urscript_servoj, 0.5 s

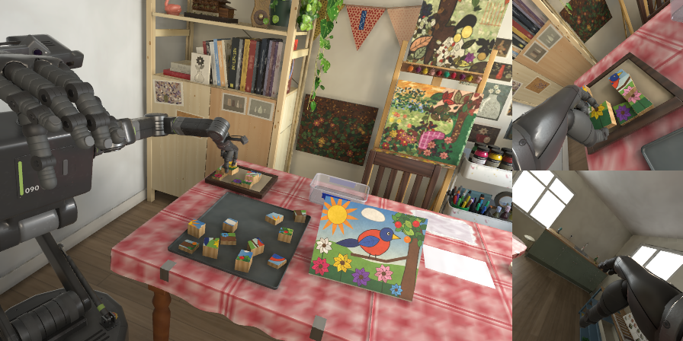R joints 139 26 -91 40 -90 49 -173, 749 -243 551, 63 8 -77, 76 15 63, 96, tips 15 -12 123, 21 106 124, 4 106 125, -13 107 122, -28 104 102. L joints 122 117 -100 112 46 -104 91, 230 678 86, 1 0 -100, 26 -97 0, 26, tips 15 -19 124, 15 -75 125, 7 -45 65, -10 -42 58, -22 -41 53. Torso joints 158. Base. Camera 1067 -408 702, -50 77 -41, 80 58 12
servoj([2.4223, 0.4506, -1.5874, 0.7051, -1.5688, 0.8623, -3.0133]) # right
rq_move(0) # right
set_thumb([0.015, -0.012, 0.123]) # right
set_index([0.021, 0.106, 0.124]) # right
set_middle([0.004, 0.106, 0.125]) # right
set_ring([-0.013, 0.107, 0.122]) # right
set_little([-0.028, 0.104, 0.102]) # right
servoj([2.1353, 2.0455, -1.7496, 1.9466, 0.8086, -1.8150, 1.5915]) # left
rq_move(186) # left
set_thumb([0.015, -0.019, 0.124]) # left
set_index([0.015, -0.075, 0.125]) # left
set_middle([0.007, -0.045, 0.065]) # left
set_ring([-0.010, -0.042, 0.058]) # left
set_little([-0.022, -0.041, 0.053]) # left
set_torso([0.158])
set_base([0.000, 0.000, 0.0000])

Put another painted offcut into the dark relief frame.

servoj([2.4188, 0.4526, -1.5888, 0.7090, -1.5699, 0.8598, -3.0110]) # right
servoj([2.0832, 2.0390, -1.7651, 1.9266, 0.8169, -1.8101, 1.6806]) # left
rq_move(227) # left
set_thumb([0.016, -0.025, 0.123]) # left
set_index([0.016, -0.068, 0.124]) # left
set_middle([0.007, -0.044, 0.065]) # left
set_ring([-0.011, -0.042, 0.058]) # left
set_little([-0.021, -0.041, 0.053]) # left
set_torso([0.159])
set_base([0.000, 0.000, -0.0004])
